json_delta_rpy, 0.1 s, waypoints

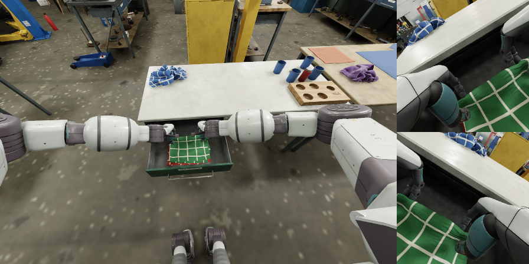R 637 -70 687, -7 8 -99, 100 4 -7, 29, tips 21 32 153, 30 81 155, 6 82 155. L 635 121 686, -7 -8 -99, -100 6 7, 29, tips 22 -34 153, 29 -83 155, 5 -84 154. Base. Camera 179 -6 1443, 55 -5 -84, -9 -100 0

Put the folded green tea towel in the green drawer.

{"right": {"position": {"x": 1.2, "y": 0.0, "z": -0.5}, "rotation": {"roll": 0.4, "pitch": -0.7, "yaw": 0.0}, "grip": 0.44, "thumb": {"thumb_x": 0.0, "thumb_y": -11.2, "thumb_z": 0.4}, "index": {"index_x": -0.1, "index_y": 12.2, "index_z": -1.0}, "middle": {"middle_x": 0.1, "middle_y": 11.9, "middle_z": -0.2}}, "left": {"position": {"x": 1.4, "y": -0.8, "z": -0.1}, "rotation": {"roll": -0.1, "pitch": -1.0, "yaw": 0.0}, "grip": 0.44, "thumb": {"thumb_x": 0.0, "thumb_y": 11.6, "thumb_z": -0.1}, "index": {"index_x": 0.2, "index_y": -10.6, "index_z": -0.9}, "middle": {"middle_x": 0.1, "middle_y": -9.3, "middle_z": -0.1}}, "base": {"forward": 0.0, "left": 0.3, "turn_left": 0.0}}
